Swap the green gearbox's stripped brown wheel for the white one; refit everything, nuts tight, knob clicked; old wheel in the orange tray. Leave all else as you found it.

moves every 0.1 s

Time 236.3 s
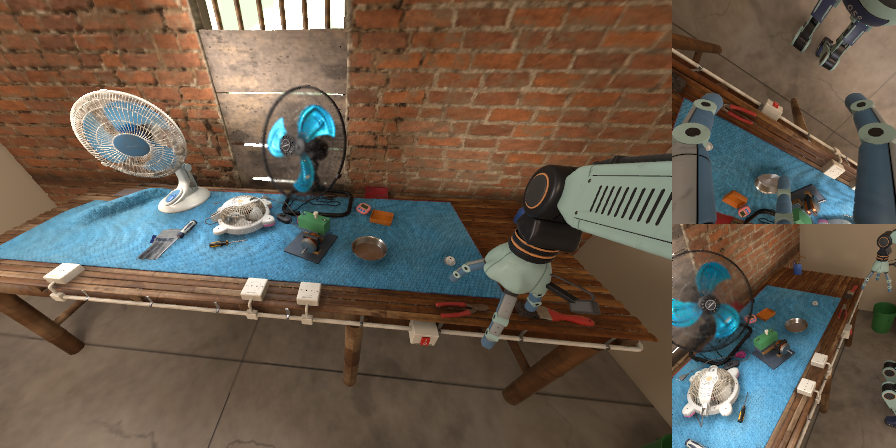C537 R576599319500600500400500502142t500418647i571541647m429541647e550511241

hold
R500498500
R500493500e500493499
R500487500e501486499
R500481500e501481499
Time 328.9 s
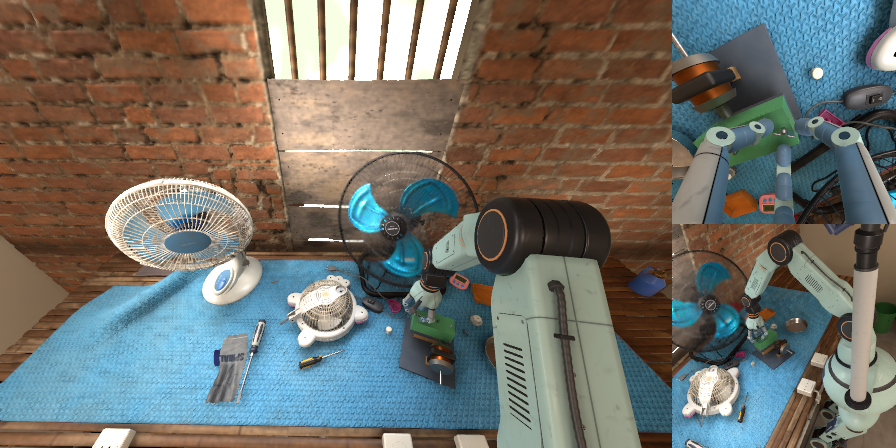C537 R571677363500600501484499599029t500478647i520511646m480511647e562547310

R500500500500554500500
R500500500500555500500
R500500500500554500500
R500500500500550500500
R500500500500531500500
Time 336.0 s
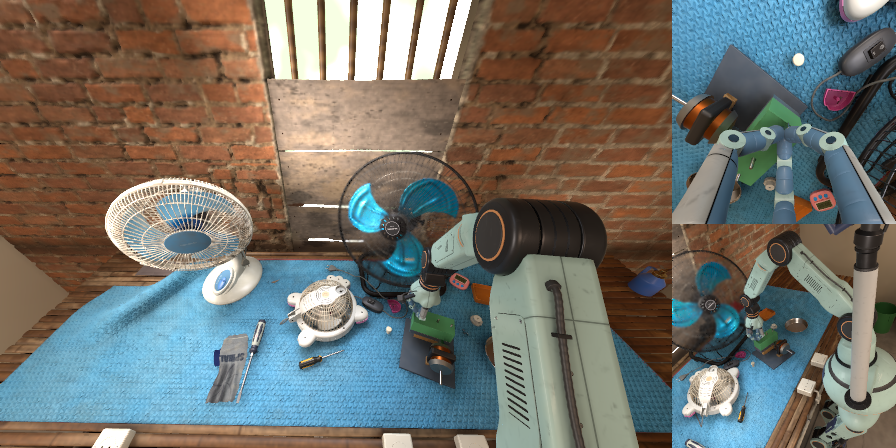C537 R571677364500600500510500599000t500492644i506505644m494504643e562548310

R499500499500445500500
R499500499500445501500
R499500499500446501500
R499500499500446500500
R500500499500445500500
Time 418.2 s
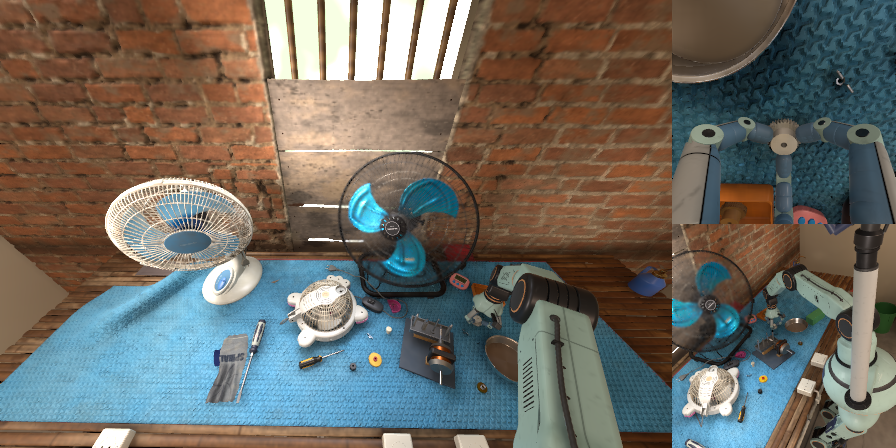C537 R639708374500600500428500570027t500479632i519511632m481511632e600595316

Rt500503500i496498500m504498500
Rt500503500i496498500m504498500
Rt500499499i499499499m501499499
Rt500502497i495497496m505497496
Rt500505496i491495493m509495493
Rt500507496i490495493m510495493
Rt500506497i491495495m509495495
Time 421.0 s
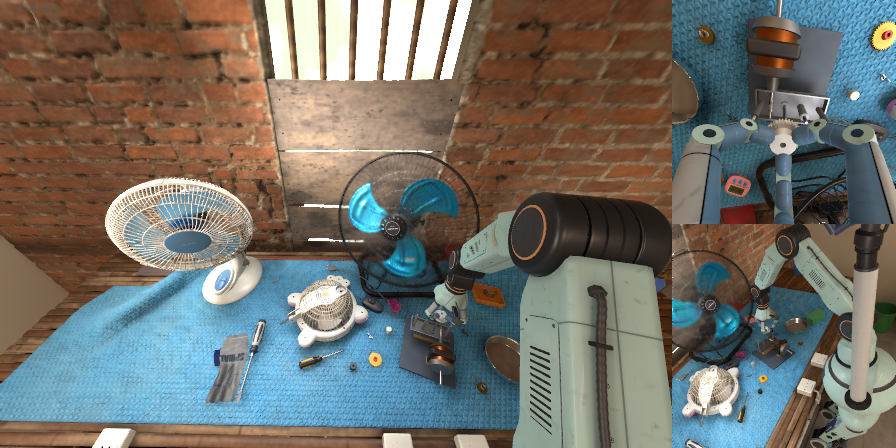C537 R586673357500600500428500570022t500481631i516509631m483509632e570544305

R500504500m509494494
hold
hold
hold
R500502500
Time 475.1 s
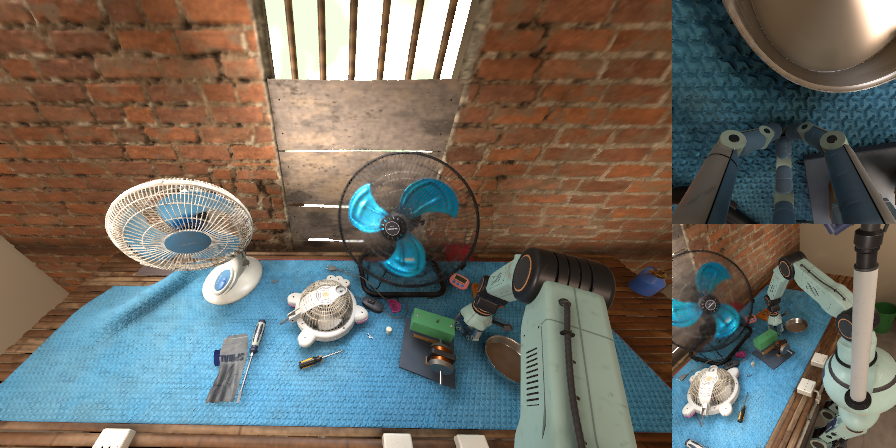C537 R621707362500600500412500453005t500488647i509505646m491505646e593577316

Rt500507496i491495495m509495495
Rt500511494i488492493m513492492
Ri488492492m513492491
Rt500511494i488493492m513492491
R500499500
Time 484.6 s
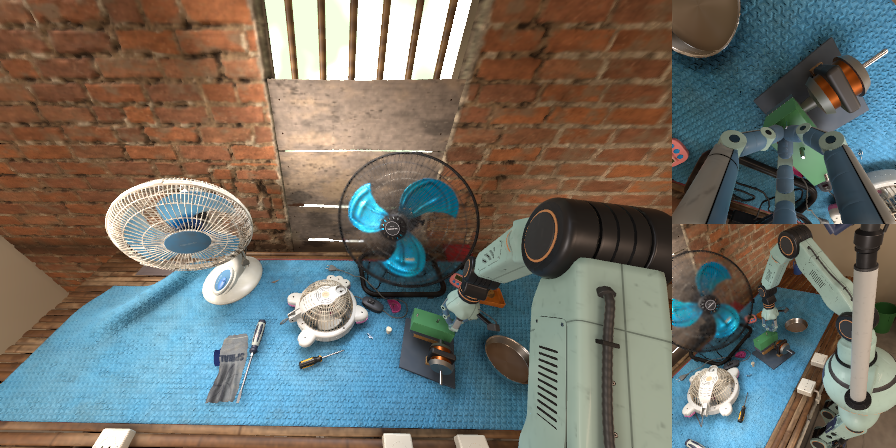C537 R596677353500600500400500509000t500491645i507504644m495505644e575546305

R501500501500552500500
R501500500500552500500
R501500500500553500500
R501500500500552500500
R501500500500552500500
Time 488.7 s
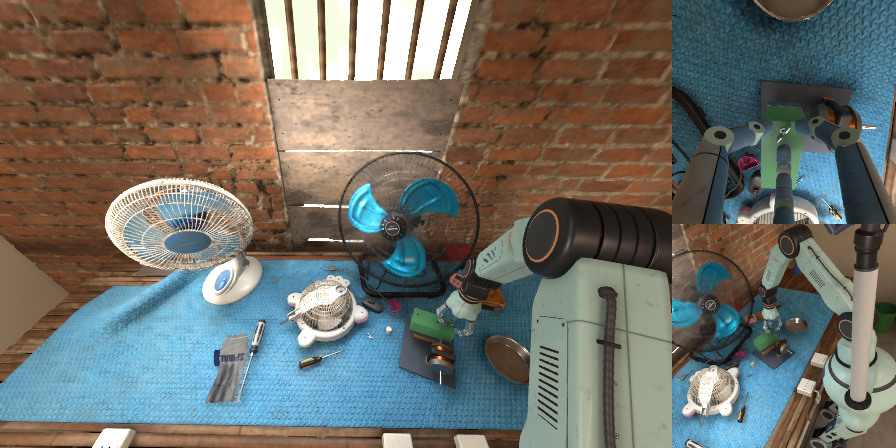C537 R596677353500600500428500431029t500477646i520511647m480511647e575545305

R499500499500507500500t500511500i489494500m510494500
R499500499500505500500t500509500i492496500m508496500
Rt500504498i494497497m506497497
Rt500503500i497498500m503498500
R500500500500504500500t500504499i494497498m505497498
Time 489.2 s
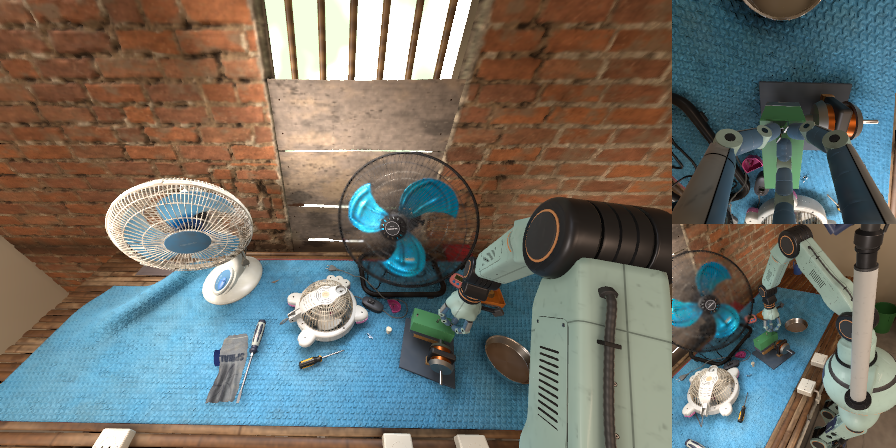C537 R596677353500600500424500436009t500487645i511506646m490506645e575545305

R500500501500523500500t500508497i489494495m510494495
R500500501500543500500t500511494i485491490m515491490
R500500501500552500500m513491491
R501500501500553500500t500510495i489493492
R501500501499554500500i489493493
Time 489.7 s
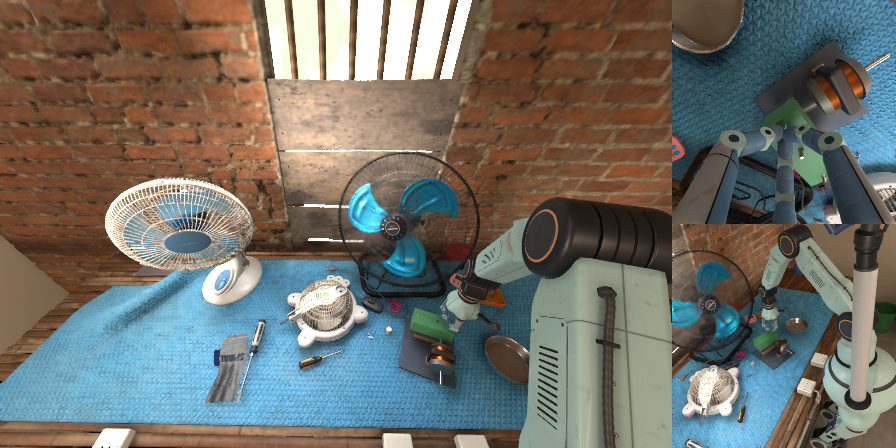C537 R596677353500600500400500505000t500491644i505503644m494505644e575546305

R501499500499553500500t500509496
R501500500500553500500
R501500500500554500500m512491492
R501500500500554500500
R501500500500553499500
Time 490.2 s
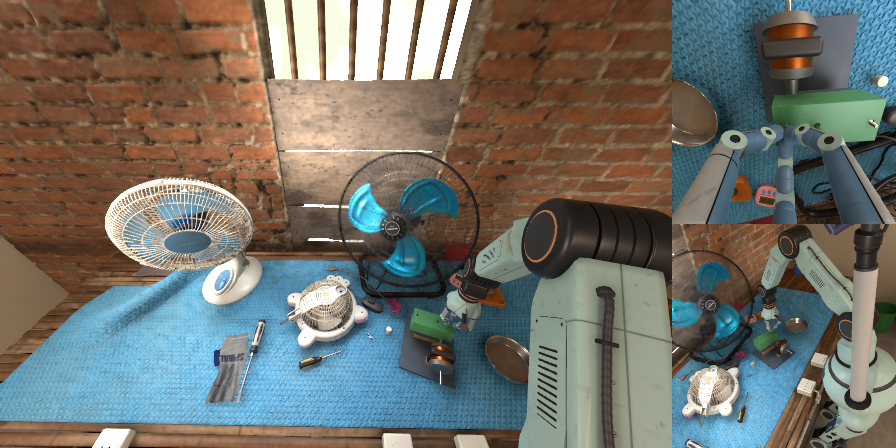C537 R596677354500600500452500588000t500491645i505504644m494505644e575546305

R501500499500553500500i490494493m511492493
R500500499500553500500t500507496i490494494m510492494
R500500499500553500500i491494494m509493494
R500500499500553500500t500506497i491494495
R500500499500553500500i492495495m508493494
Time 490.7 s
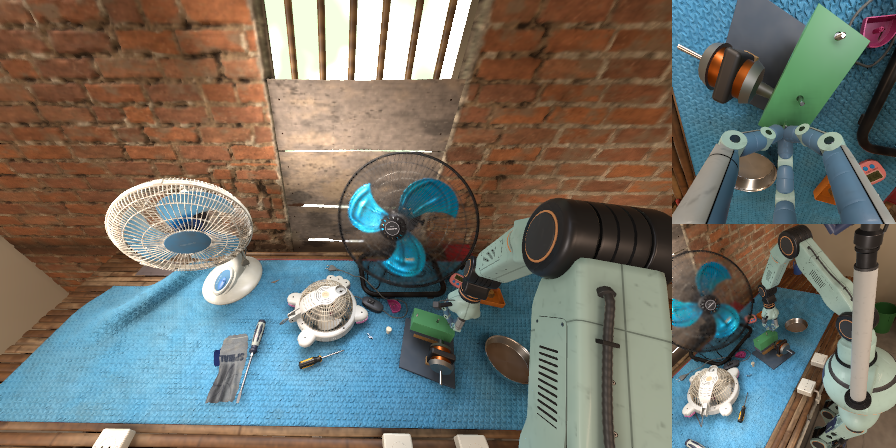C537 R597677354500600500548500588000t500491645i506504644m494506645e575546305

R500500499500550500500
R499500500500530500500t500505497i493495495m507494495
R499500500500510500500i494496496
Rt500504498m507494496
R499500500500500500500t500505497m507494495
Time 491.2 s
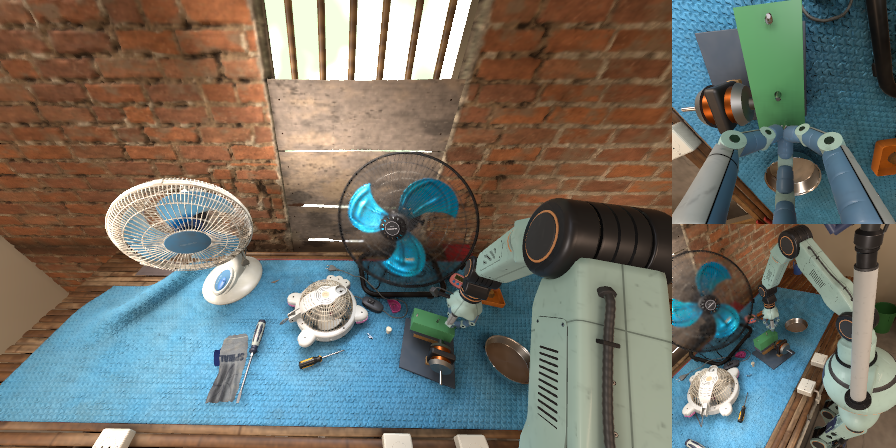C537 R597677353500600500584500555000t500491645i506504644m494506645e576546305

Rt500506497i492495495m509493494
Rt500505498i494496496m507495496
R498500500t500501500i498499499m502498499
R498499499t500499500i501501500m499501500
Rt500496500i503501500m497501500
R498500500500496500500t500494500i504502500m495502500
R498500500500477500500t500489501i512505501m488504501
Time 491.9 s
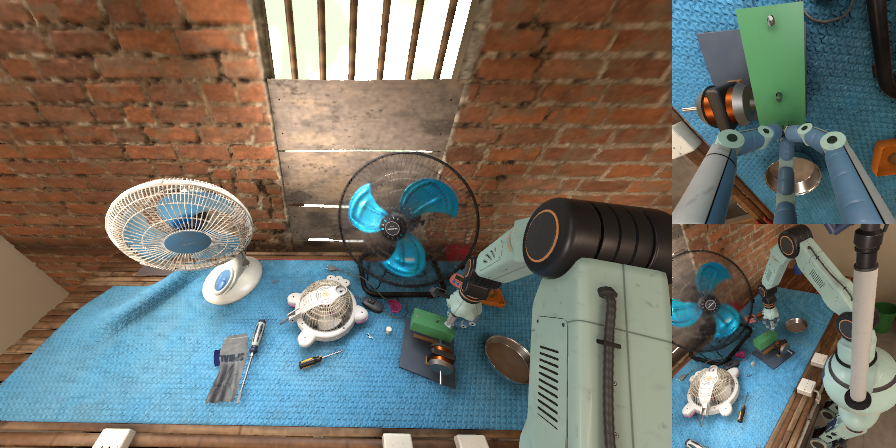C537 R596677353500600500582500557007t500488645i508506645m492509645e575546305

R499500500500456500500i514506501m486504501
R500500500500447500500t500494501i514505501
R500500500500446501500t500497501i511503501m496501501
R500500500500446501500i502500501m500500501
R500500500500446500500t500499500i497499500m502499500
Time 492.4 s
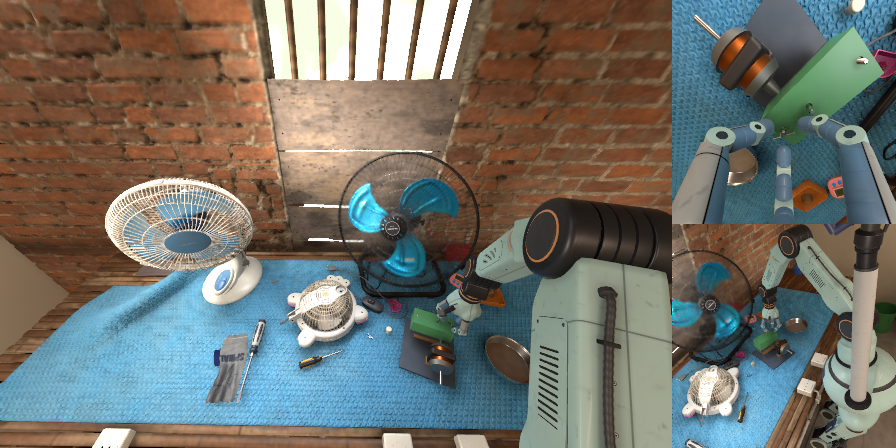C537 R596677353500600500513500599033t500478647i524513646m479512647e576546305

R500500500500446500500i495499500
R500500500500445500500i497499500
R501500500500445500500
R500500500500446500500
R500500500500446500500
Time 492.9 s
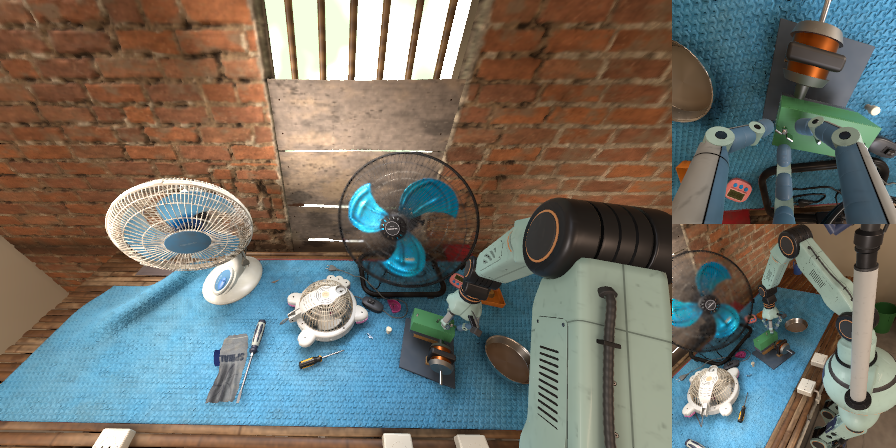C537 R596677353500600500415500552029t500478647i520511646m480511646e575546305

R500500500500447500500
R500500500500447500500
R500500500500446500500
R500500500500445500500
R500500500500449500500
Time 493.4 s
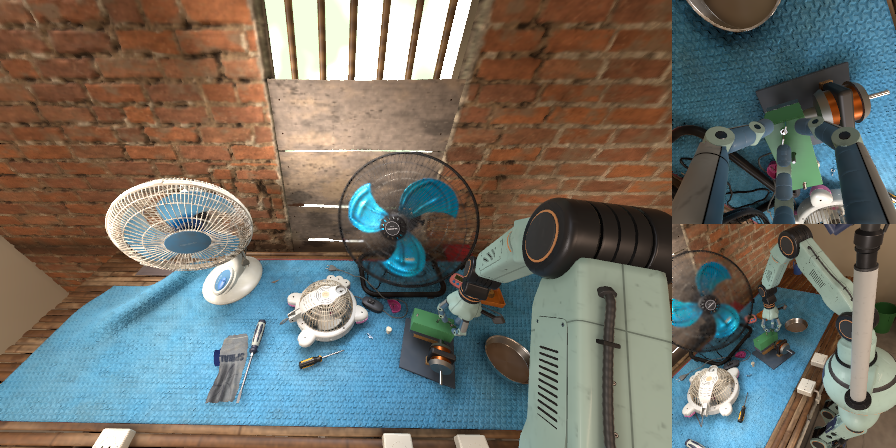C537 R596677353500600500407500464029t500478647i520511646m480511646e575546305

R500500500500469500500
R500500500500490500500
hold
R500500500500500500500
hold
Rt500506500i495497500m505497500
R499500500t500511500i490494500m510494500
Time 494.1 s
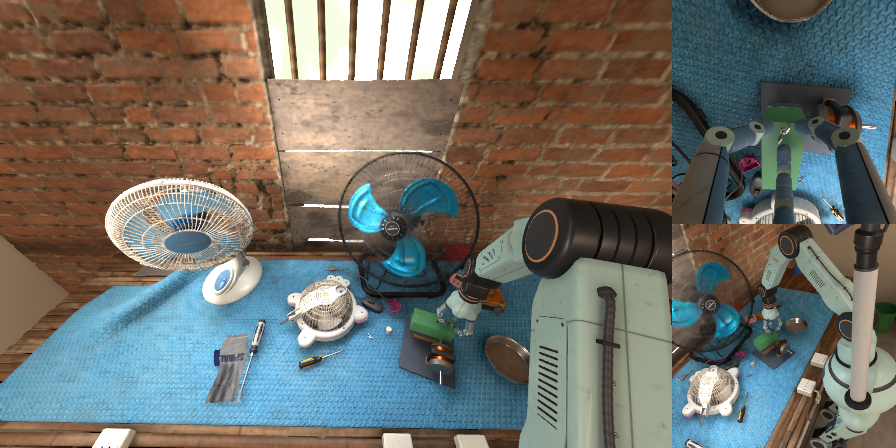C537 R596677353500600500427500432027t500479647i519511647m481511646e575546305

R499500499t500501499i498499499m502499499
R499500499t500506497i492496496m508496496
Rt500501500i499499500m501499500
Rt500507499i493496498m507496498
R500500500500504501500t500509497i489493495m511494495
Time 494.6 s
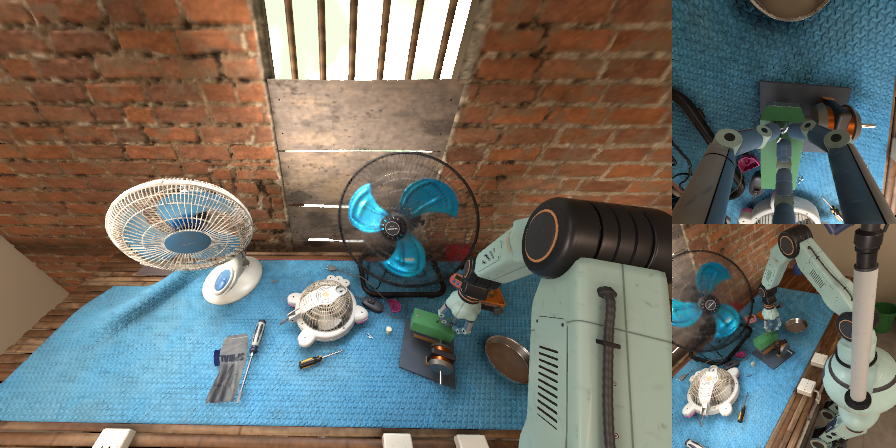C537 R596677353500600500427500432011t500486645i512507645m489507645e575546305

R500500500500523500500t500511494i486492491m514492491
R500500501500543500500t500509495m511493493
R500500501500552500500i490494494
R500500501500553500500
R500500501500554500500
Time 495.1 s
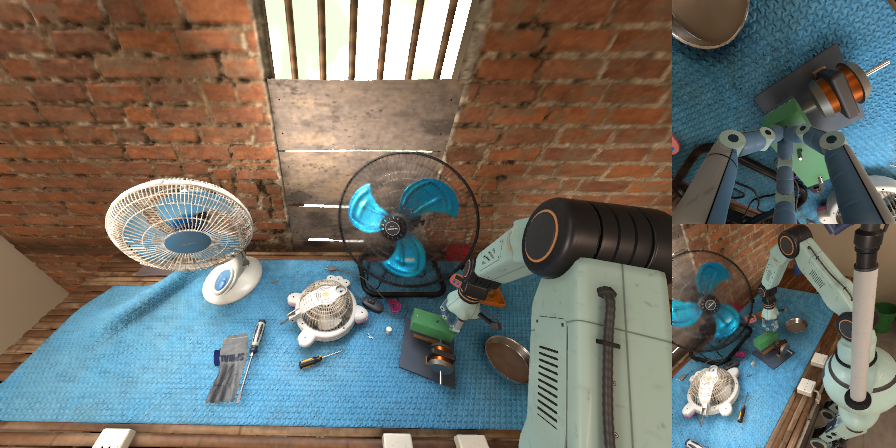C537 R596677353500600500401500489000t500491644i506504643m494505643e575546305

R501500501500555500500
R501500501500554500500t500508496
R501500500500554500500
R501500500499554500500
R501500500499554500500
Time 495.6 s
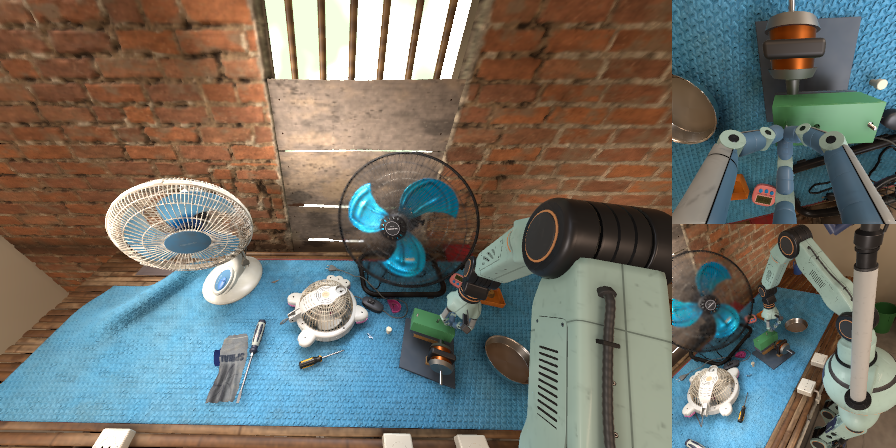C537 R596677354500600500449500586000t500491644i506504643m494505643e575546305

R501500500500554500500m510493494
R501500499500554500500
R501500499500554500500
R500500499500554500500
R500500499500553500500
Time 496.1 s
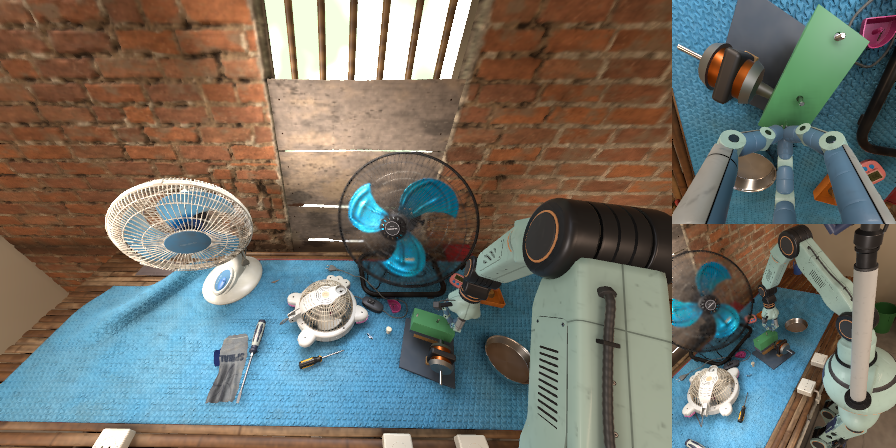C537 R597677354500600500548500588000t500491644i506504643m494505644e576546305

R500500499500549500500
R500500500500531500500i490494494
R499500500500511500500
hold
hold
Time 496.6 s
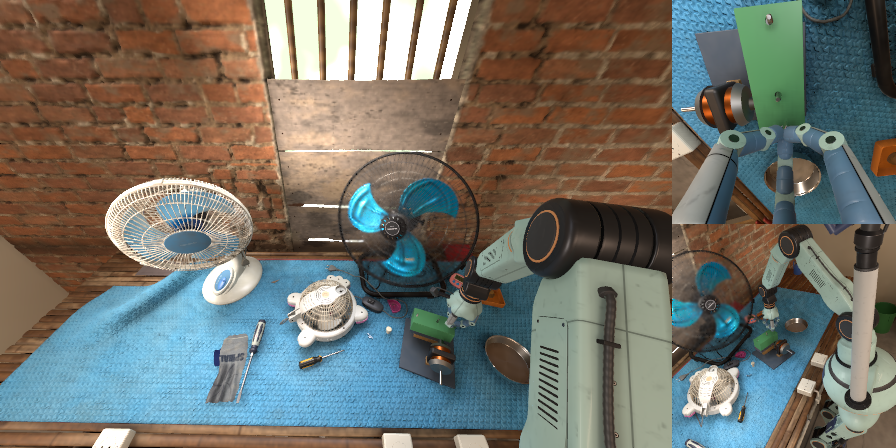C537 R597677353500600500583500555000t500491644i506504643m494505644e576546305

Rt500506497i492495495m508494495
R498500499t500502499i497498498m503498498
Rt500499500i501501500m499501500
R498500499500496500500t500497500i503501500m497501500
R498500500500477500500t500494500i504502500m496502500
R499500500500456500500t500490501i511504501m489504501
R499500500500447500500t500491502i514505503m487504503
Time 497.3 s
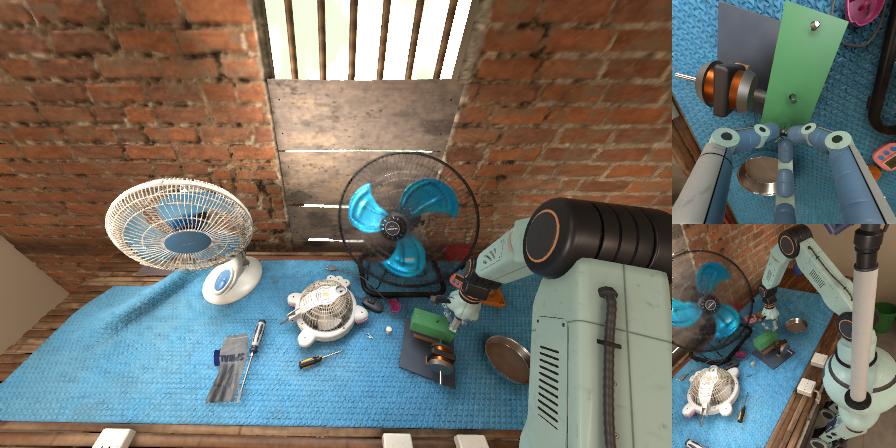C537 R596677353500600501551499586015t500483645i511510644m487509644e575546305

R499500500500446500500t500493502i515504503m491503502
R499500499499446500500i513502503
R500500500500446500500i504501501
R501500501500446500500t500499500i498499500
R501500500500445500500t500499500i496499500
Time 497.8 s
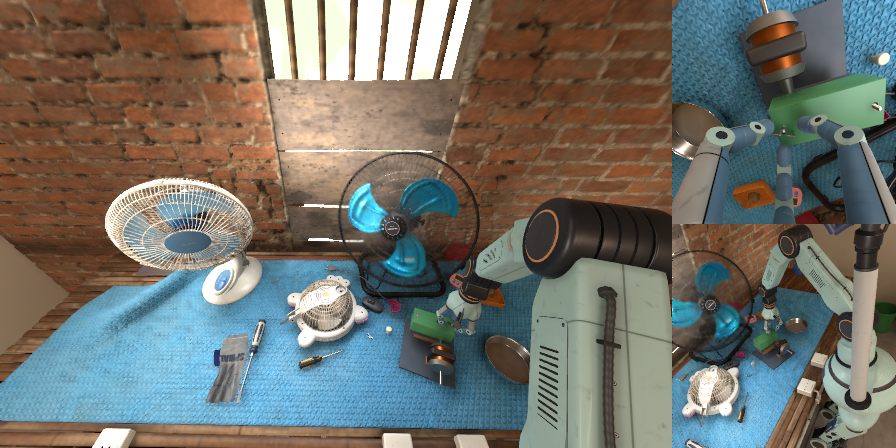C537 R596677353500600500453500588030t500478646i522512647m481511646e575546305

R500500500500445500500i496499500
R500500500500445500500
R500500500500446500500
R500500500500446500500
R500500500500446500500
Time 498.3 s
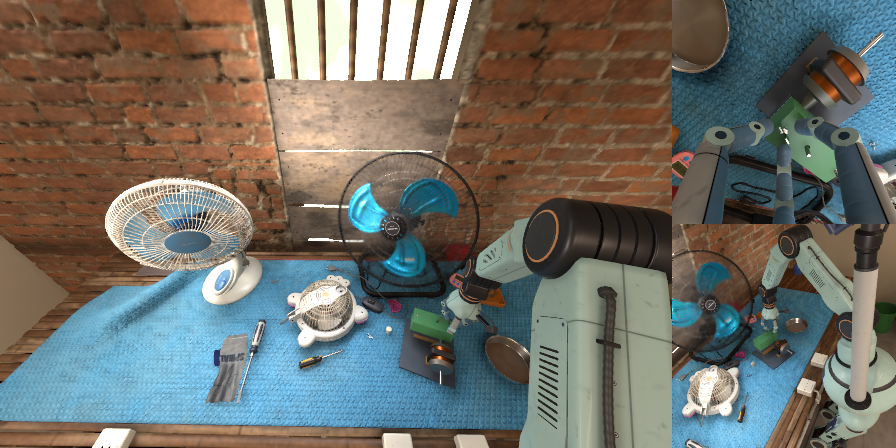C537 R596677353500600500400500504029t500478646i519511647m481511646e575546305

R500500500500446500500
R500500500500446500500
R500500500500450500500
R500500500500468500500
R500500500500488500500
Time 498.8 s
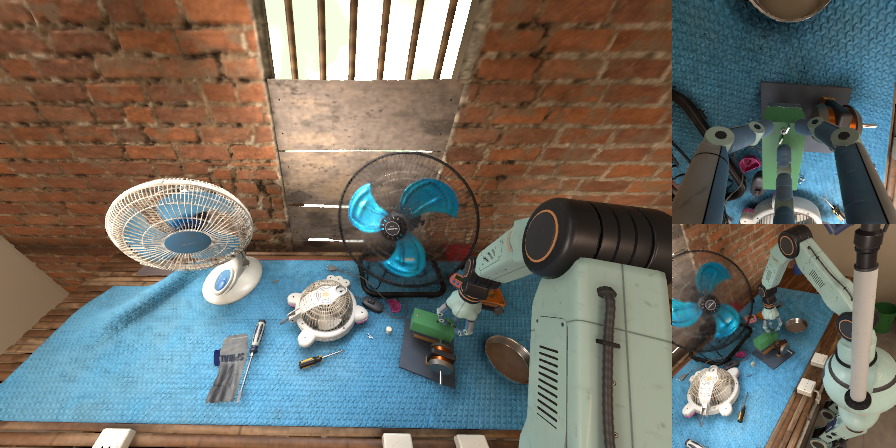C537 R596677353500600500427500431029t500478646i519511647m481511646e575546305

hold
hold
R499500499501498501500t500506500i495497500m504498501
R498500499501496501500t500512500i490494500m509495501
R499500499500497500500m509494500
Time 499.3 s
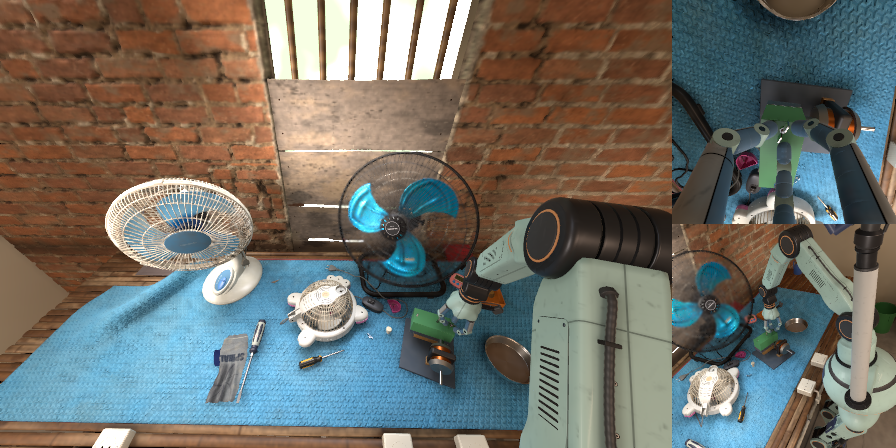C537 R596677353499600501430500428016t500485647i514508647m485509647e575545305

Rt500504498i494497497m505497497
Rt500502500i497498499m504498499
R500500500500504500500t500504498i494496497m506496497
R500500500500524500500t500509496i489493494m512493494
R500500501500544500500t500512494i485491491m515491491
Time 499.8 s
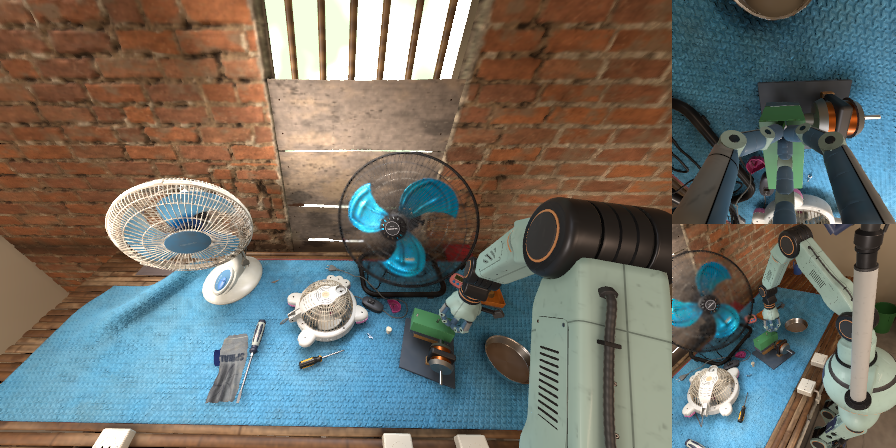C537 R596677353500600500415500448001t500491645i506504644m493506645e575545305

R500500501500552500500i488493492
R500500501500554500500i489494493m510491492
R500500501499556500500m510491493
R501500501499556500500i490494494m509491494
R501500500500556500500t500509495i491494494m508491494
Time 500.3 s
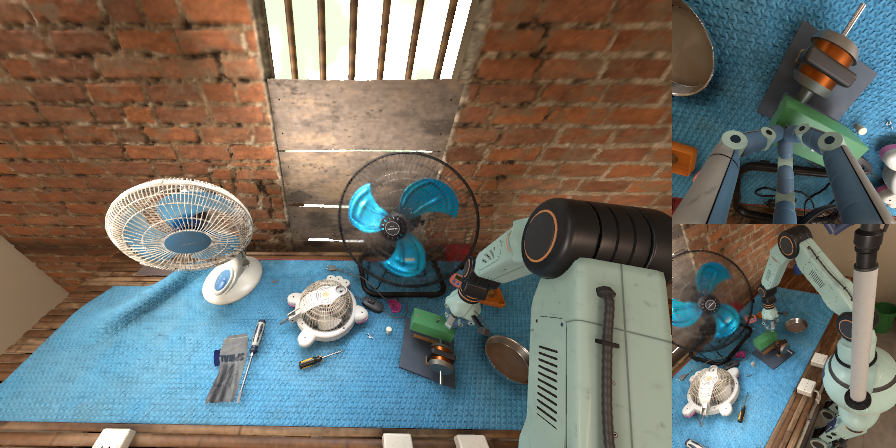C537 R596677353500600500412500547000t500492645i506504644m494505645e575546305

R501500500500555500500
R501500500500554500500t500508496i492495495m507491494
R501500500500554500500i493495496m506492495
R500500500500554501500t500507496
R500500499500555501500m505492495
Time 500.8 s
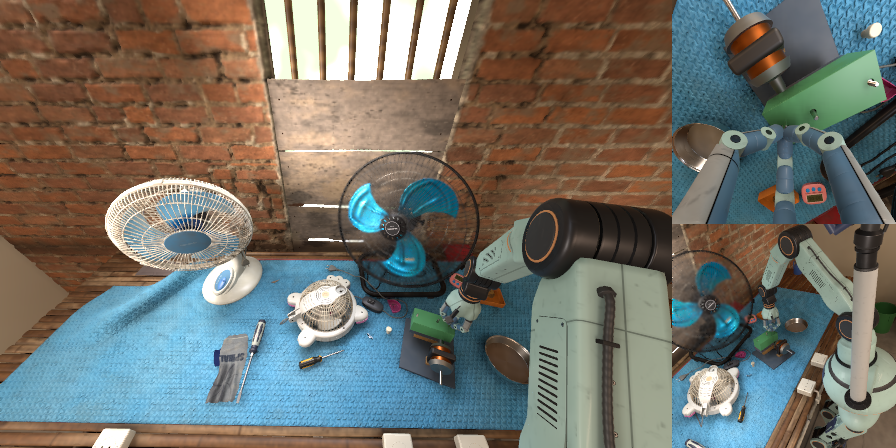C537 R596677354500600501497499600000t500491645i506504644m494505645e575546305

R501500499499555500500t500507497i494496497m505492496
R500500499499554500500t500506497i495496497
R500500499500554500500m504492496
R500500499500552500500i496496497m504492496
R499500499500532500500t500505498i497497498m503493497
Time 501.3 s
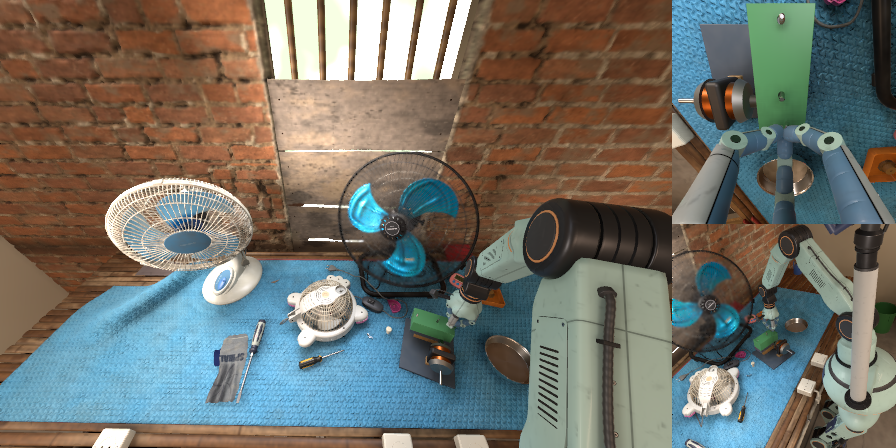C537 R597677354500600500581500558001t500491645i506504645m493505645e576546305

R499500500500511500500i498497498m502493497
Rt500504498m501493498
Ri499498499
Rt500503499i500499500m501496499
R498500499t500501500m500499500
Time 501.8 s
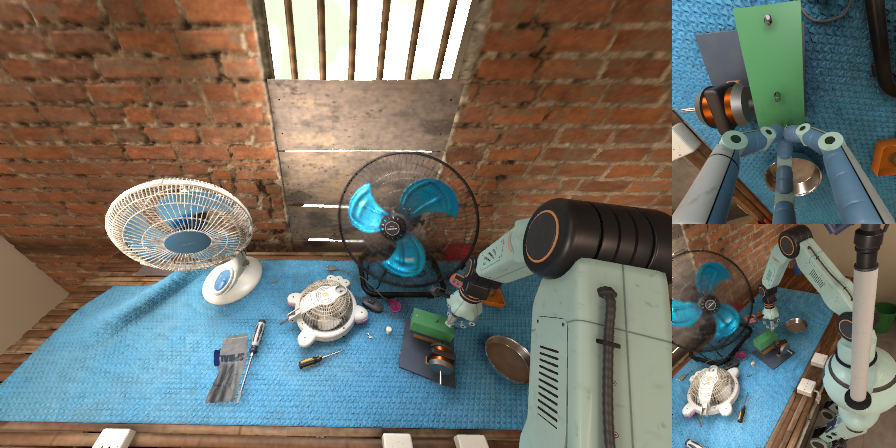C537 R597677354500600500584500555001t500491646i506504645m493505645e576546305

Rt500499500i501500500m499501500
R498500499t500496500i503501500m497501500
R498500499500496500500t500494500i505502500m495501500
R499500500500476500500t500489500i512505500m488504500
R499500500500456500500t500490501i514505501m486504501
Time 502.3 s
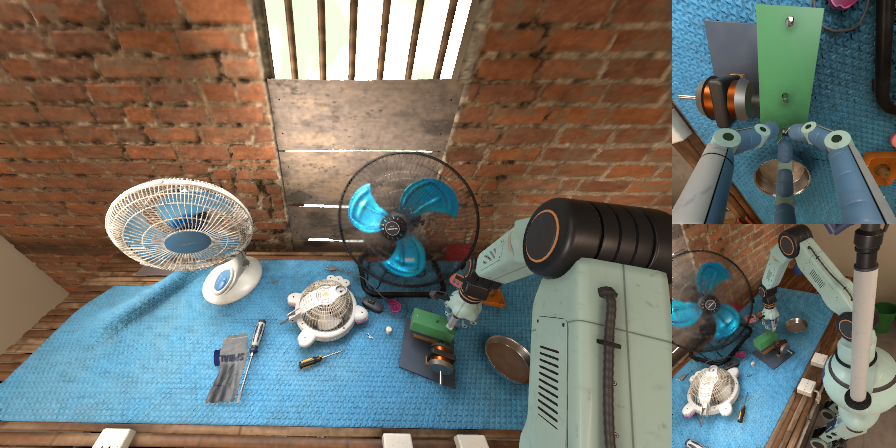C537 R596677353500600500568500573018t500482646i513510645m486509645e576546305

R500500500500447500500i514505501m490504501
R500500500500445500500i511503501m497501501
R500500500500446500500t500499500i502500501
R500500500500446500500i497499501
R500500500500446500500i495498500
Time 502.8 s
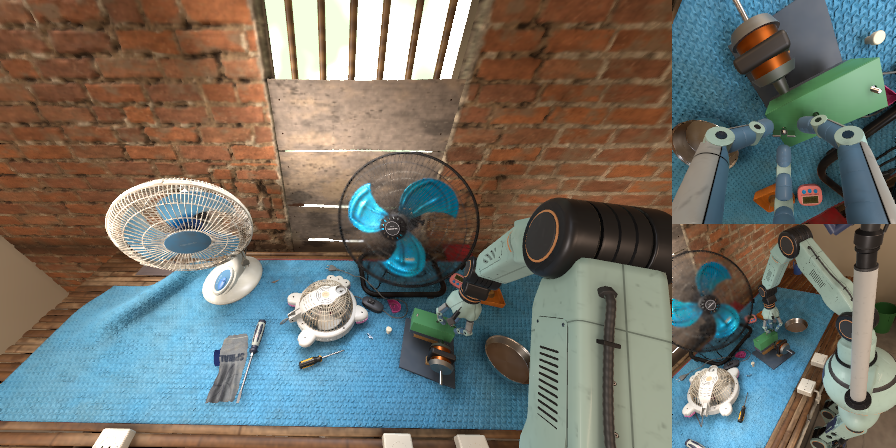C537 R596677353500600500471500596031t500478647i522512647m480511646e575546305

R500500500500447500500
R500500500500447500500
R500500500500445500500
R500500500501445500500
R500500500501446500500
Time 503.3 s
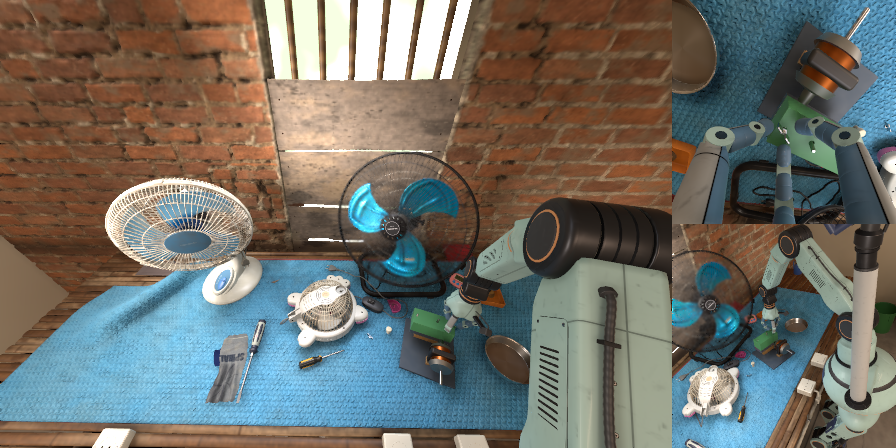C537 R596677353500600501406500535029t500478647i520511646m480511646e576546305

R500500500500446500500
R500500500500447500500
R500500500500446500500
R500500500500449500500
R500500500500468500500
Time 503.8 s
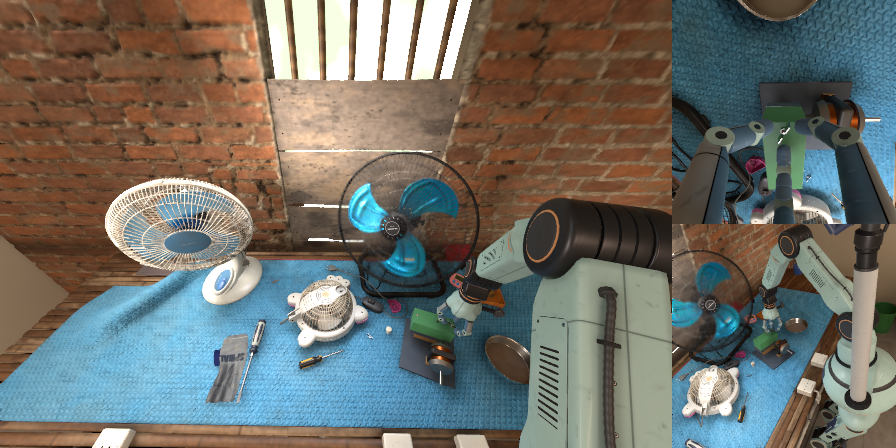C537 R596677353499600500425500434029t500478647i520511646m480511646e576546305

hold
hold
hold
R499500499500506500500t500511500i490494500m510494500
R498501499500511500500
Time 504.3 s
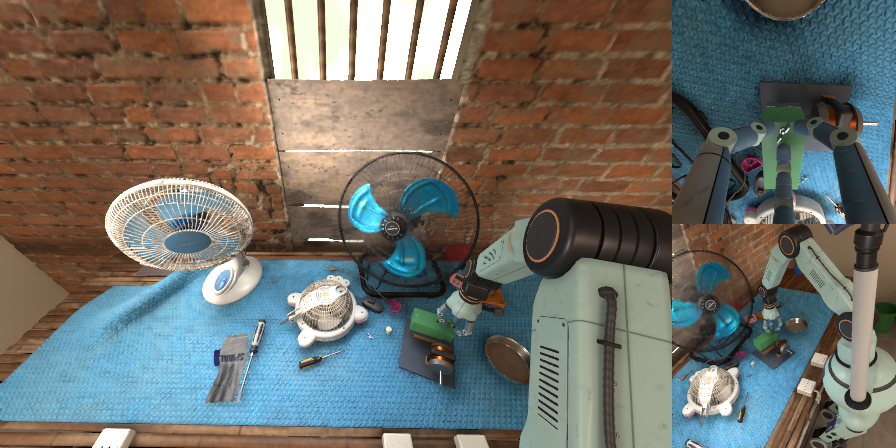C537 R596677353500600500423500436020t500483647i516509647m484509647e576546305

R499501499500508499500t500502499i498499499m502499499
Rt500506497i492496496m508496496
Rt500503499i497498499m504498499
R500500500500504501500t500509497i490495496m510494496
R500500501500522500500t500510496i488493493m513492493
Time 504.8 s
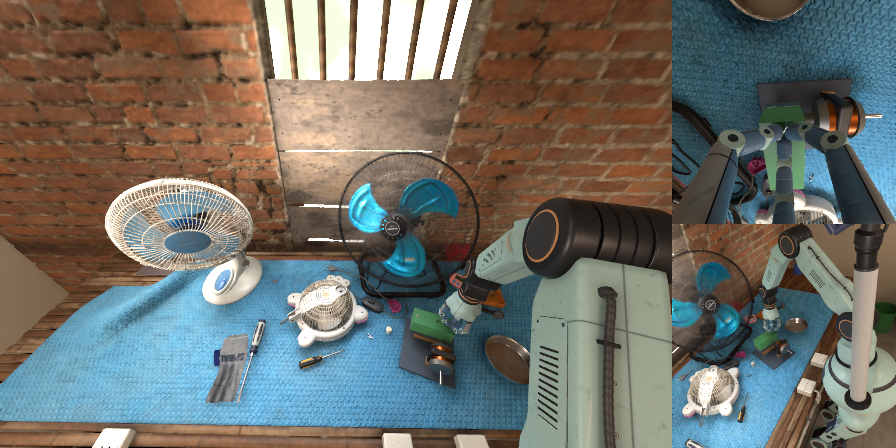C537 R596677353500600500416500446003t500490645i507505644m492506645e575546305

R500500501500542500500t500511495i487492492m513492492
R500500501500550500500i490493494m511491492
R500500501500552500500
R500500501500552500500
R501500501500553500500m510491493
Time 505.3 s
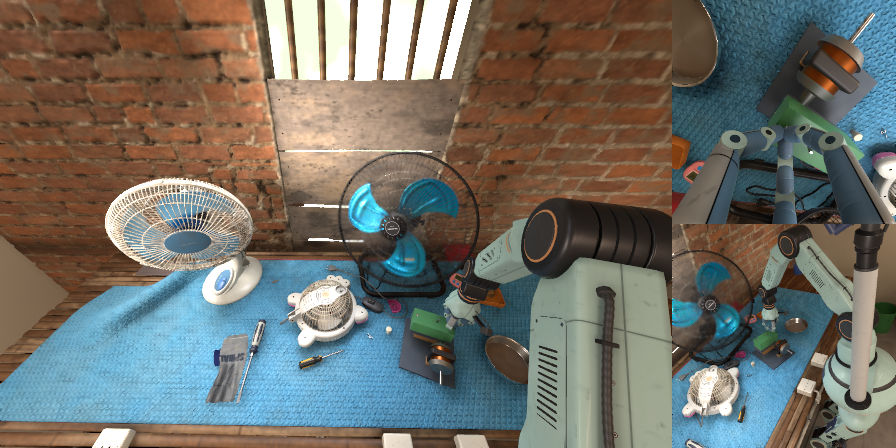C537 R596677353500600500408500538000t500491645i506504644m494505644e575546305

R501500500500551500500t500510495
R501500500500552500500
R501500500500552500500
R501500500500552500500
R501500500500553501500
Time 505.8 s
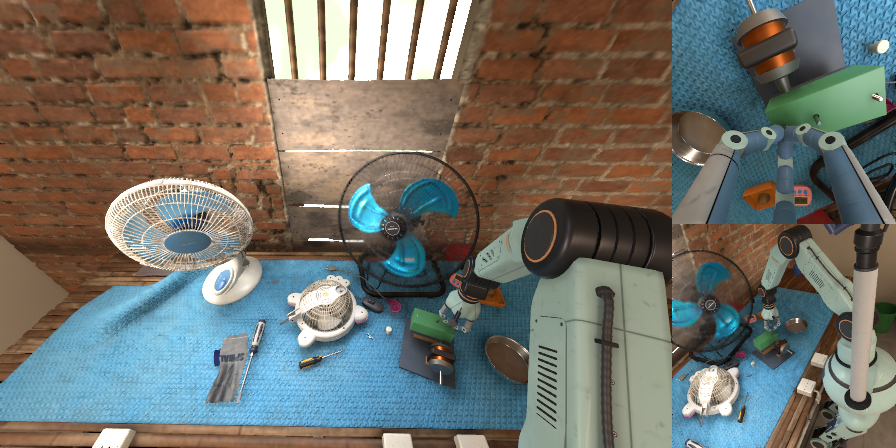C537 R596677354500600500482500598000t500492645i506504644m494505644e575546306

R501500500500553501500t500509495i492493495m509490493
R500500499500552500500
R500500499500552500500
R500500499500552500500
R500500499500550500500t500508495i493494495m508490494
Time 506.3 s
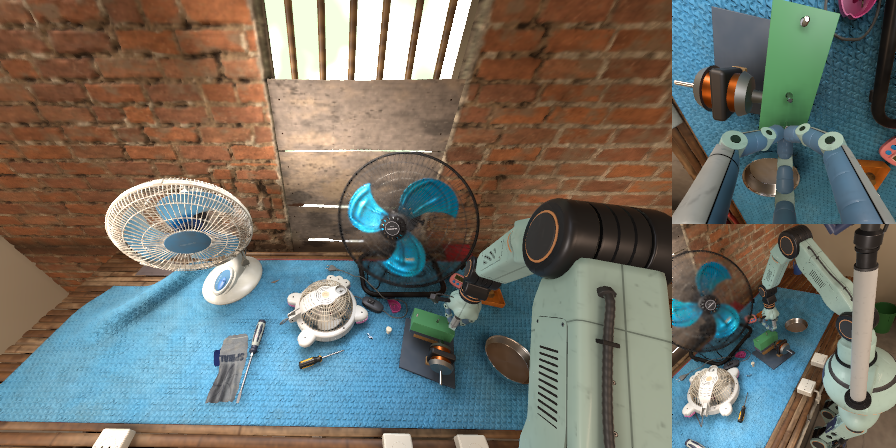C537 R597677354500600500572500569000t500492645i506504644m494505645e576546305

R500500499500531500500m507490494
R500500500500510500500i494494496
hold
Rt500510495i492493495m509490493
R499500499t500508496i494495496m507492495
R498500499t500503499i498498499m502497499
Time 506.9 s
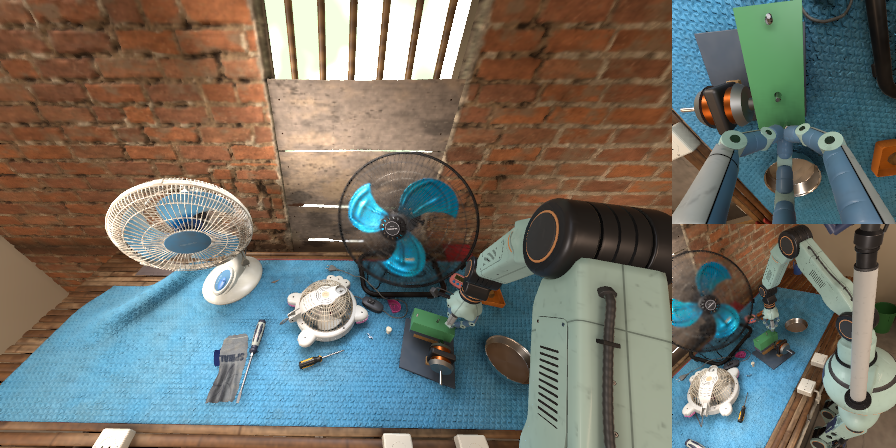C537 R597677353500600501583500555000t500491645i506504644m493505645e576546305

R497500498t500499500i501500500m499500500
Rt500496500i503501500m497501500
R498500499499496500500t500494500i505501500m495501500
R499500499499477500500t500489501i512504501m488504500
R499500499500456500500t500491501i514505502m486504501
